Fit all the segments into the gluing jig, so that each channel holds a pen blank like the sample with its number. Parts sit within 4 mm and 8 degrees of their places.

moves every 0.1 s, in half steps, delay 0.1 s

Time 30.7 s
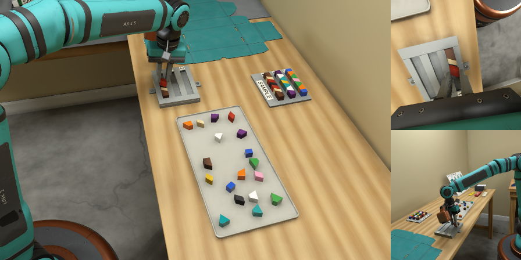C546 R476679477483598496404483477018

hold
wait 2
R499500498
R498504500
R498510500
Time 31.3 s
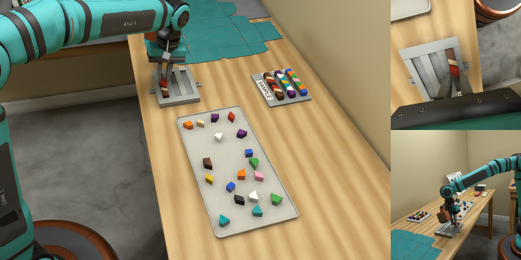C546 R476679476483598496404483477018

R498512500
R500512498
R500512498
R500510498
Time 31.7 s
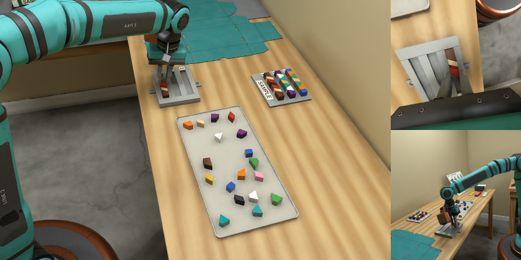C546 R476682477483598496404483477018

R502508499
R503504497501500496500
R501504496502500490500
R499504494504500483500
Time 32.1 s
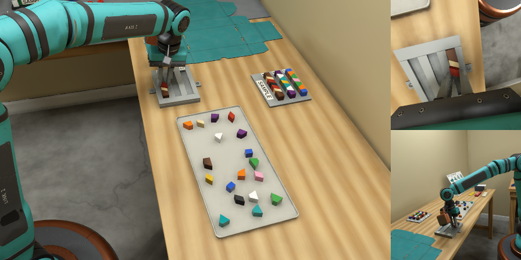C546 R477683477484599496404483477018

R498504493506500477500
R498506493508500477500
R497504495507500481500
R499504498505500487500
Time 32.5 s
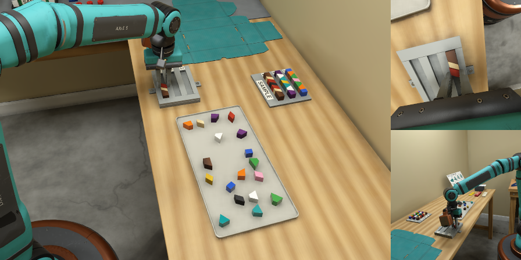C546 R476685476497600500403497477018

hold
hold
hold
R499500498500500500510
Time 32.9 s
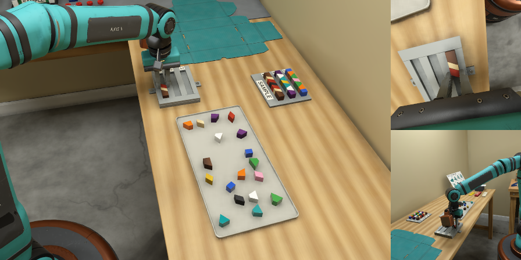C546 R476685476500600500403500477018

R499500498500500500508
hold
hold
hold
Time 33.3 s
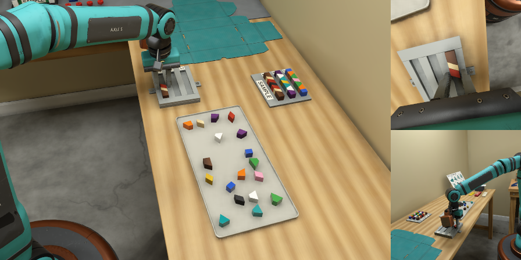C546 R476685476500600500403500477026

hold
R500474498
R501454494
R510446476
R522454450
R543468416
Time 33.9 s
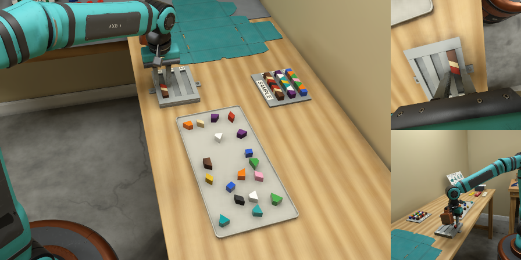C546 R477680475500600500403500477026

R559478385
R568484362
R573486351
R574490349498502500500
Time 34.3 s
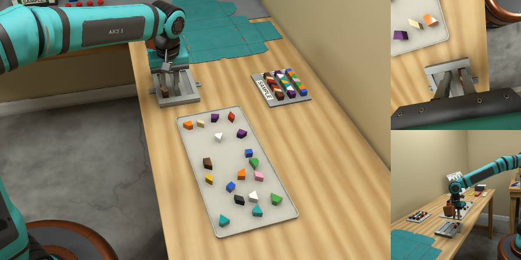C546 R485676459500600501403500477026

R576492348
R576496348
R577498348
R577500347
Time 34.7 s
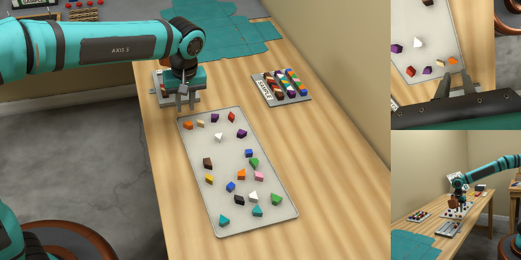C546 R499675432499600501403500477026

R577502347
R577504347
R575506347499502498500
R577510347
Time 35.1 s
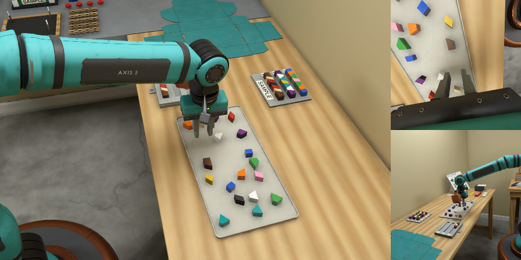C546 R510675411499600501403500478026

R574512349
R571514358
R564516371
R550520398
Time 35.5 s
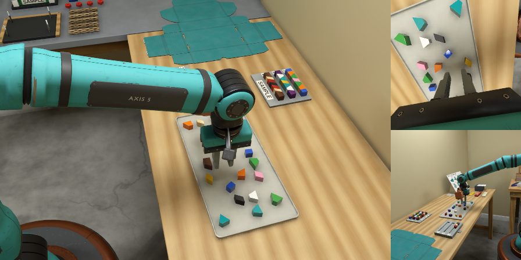C546 R522677386500600501402500478026

R537524426
R520518457
hold
hold
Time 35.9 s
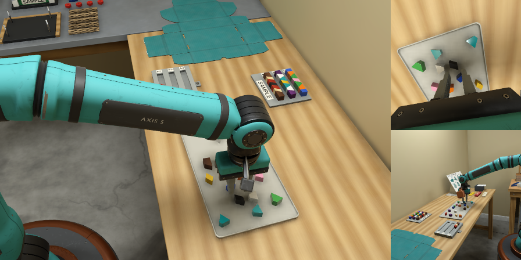C546 R529681372500600501402500478026

hold
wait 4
R498498502
R497498503
hold
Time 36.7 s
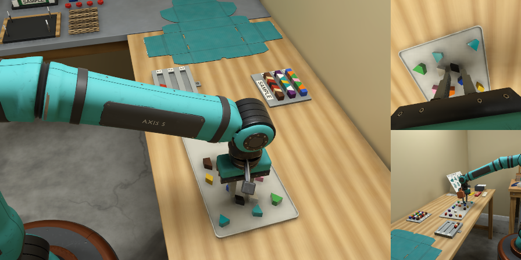C546 R529681371500600500402500478026

hold
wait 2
R498508502
R498518502
R498526502
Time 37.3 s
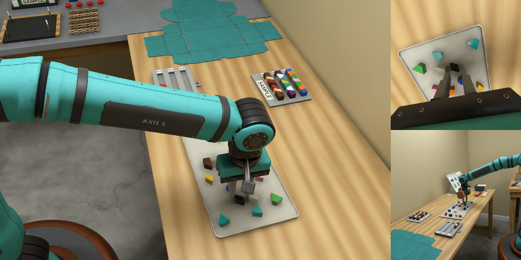C546 R529682372500600500402500478026

R498526502
R498520502
hold
hold
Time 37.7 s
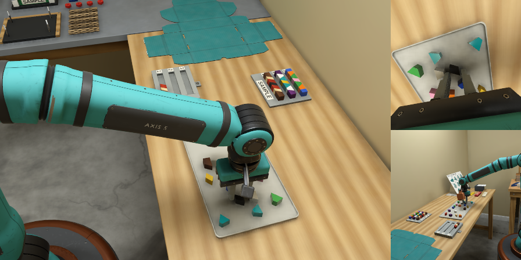C546 R529687372500600500402500478026

R498498500
R498498500500500500488
hold
hold
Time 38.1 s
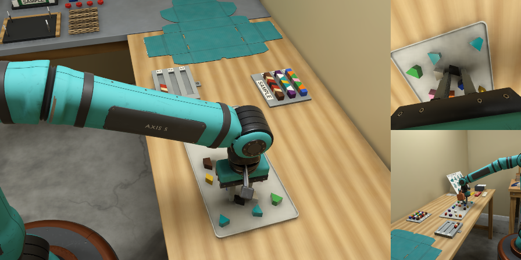C546 R529687372500600500402500478025

hold
hold
R498498500500500500495
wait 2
R498470500
R495444505
R487434524
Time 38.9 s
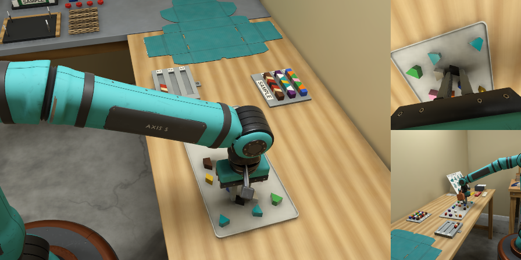C546 R529685372500600500402500478018

R473446549500500502500
R454466586499500504500
R439476620499500506500
R426480641499498506500
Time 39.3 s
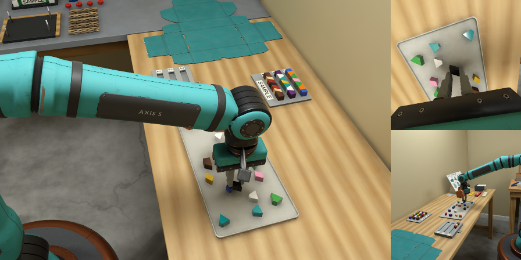C546 R526678378499600500402499478018

R421482653500498508500
R419486656500498508500
R419490658500500508500
R419492658500500508500
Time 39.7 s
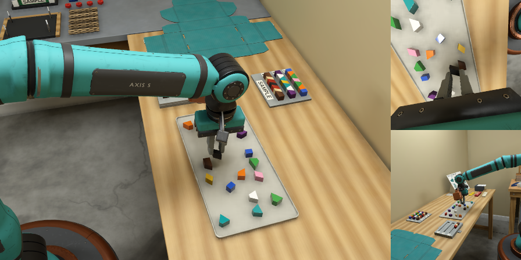C546 R513675405495600498403495478018

R419494658500500508500
R419496658500500508500
R419498658500500508500
R419502658500500508500
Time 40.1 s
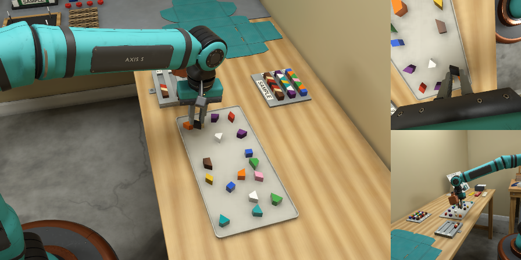C546 R500674431491600497403491478018

R419504658500498508500
R420506656500498508500
R421508656
R424510649501500506500
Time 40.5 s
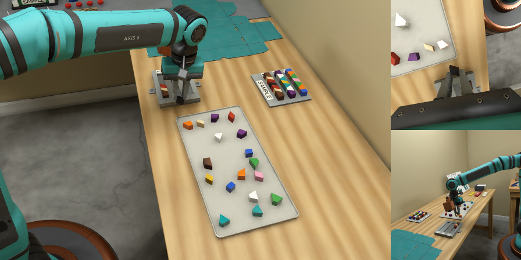C546 R487675456487599496404487477018

R432514634501500506500
R447518605501500506500
R462522575
R478516542
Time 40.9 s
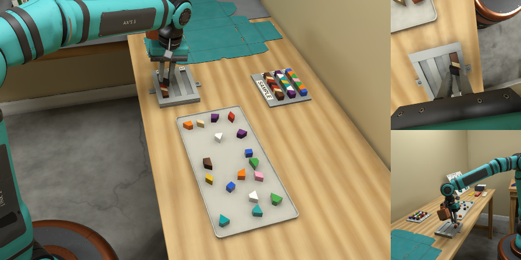C546 R478677476485599495404484477018

hold
R497500503
hold
hold
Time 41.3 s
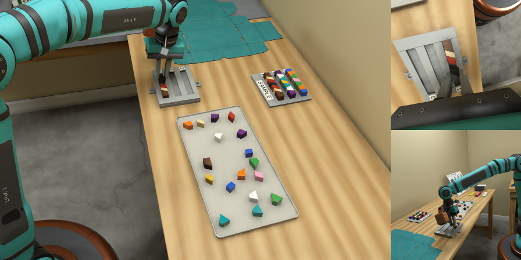C546 R475679481483599496404483477018

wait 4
R501496496
R501496494
hold
R501498496
hold
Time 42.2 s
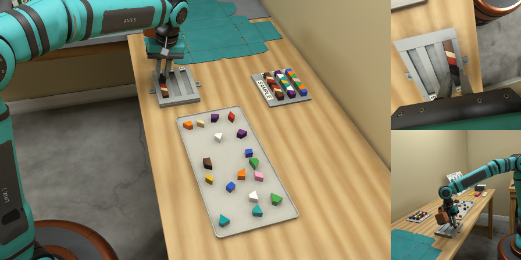C546 R475679481483599496404483477018

hold
R500500498
R499504498
R499508498
R499512498
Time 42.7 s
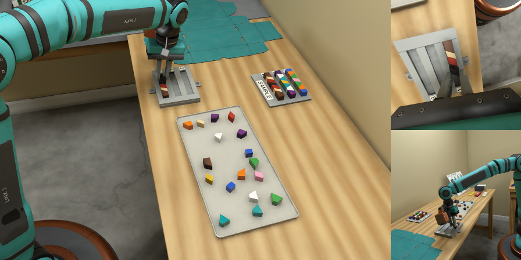C546 R475680481483599496404483477018

R500512498
R500512498
R500510498
R500508498
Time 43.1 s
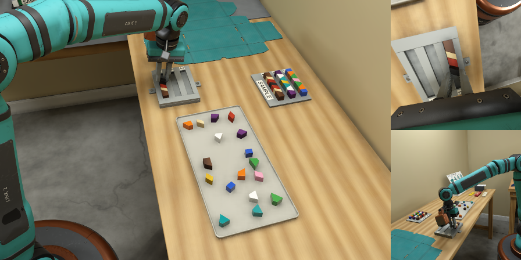C546 R475682481483599496404483477018

R502506499500500498500
R503504497502500492500
R501504496504500484500
R497504493506500475500
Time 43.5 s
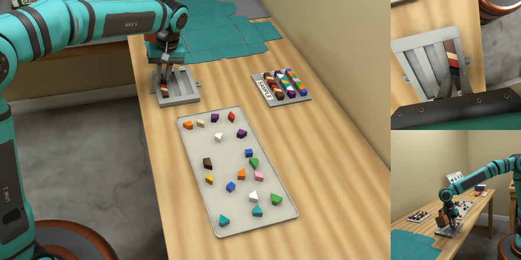C546 R476684481487599497404486477018

R497506495508498475500
R497504495507498479500
R499504498
R499502498501500494500
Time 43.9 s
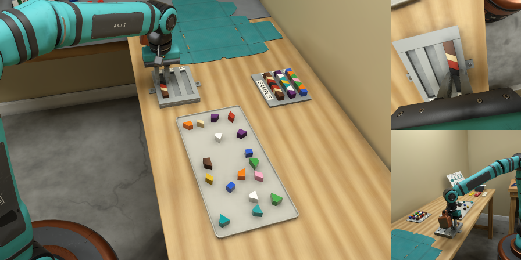C546 R475685480498600500403498476018

hold
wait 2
R500498498
hold
hold
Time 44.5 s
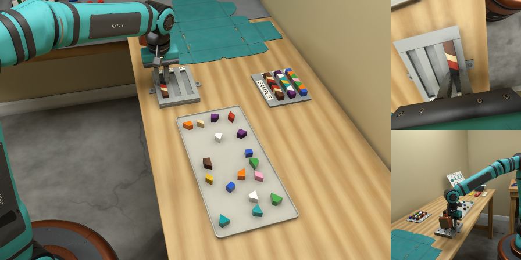C546 R475685480500600500403500476018

R499498498
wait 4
R500498498500500500510
R500498498500500500508
hold
